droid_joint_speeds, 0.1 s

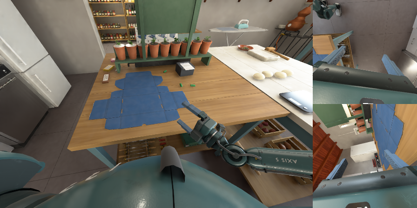R joints 63 61 -109 133 -66 -42 32, 398 -73 123, 71 70 1, 0 1 -100, 110. L joints 42 124 -50 82 114 -91 -32, 197 670 250, 0 0 -100, 0 100 0, 110. Torso joints 423. Base. Head 6 46. Camera 109 8 472, 69 7 -72, 10 -99 0

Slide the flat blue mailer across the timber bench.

[0.00, 0.00, 0.00, 0.00, 0.00, 0.00, 0.00, 0.00, 0.00, -0.04, -0.03, 0.03, 0.02, 0.03, 0.09, 0.00, 0.000, 0.000, 0.000, 0.00, 0.00, 0.00]
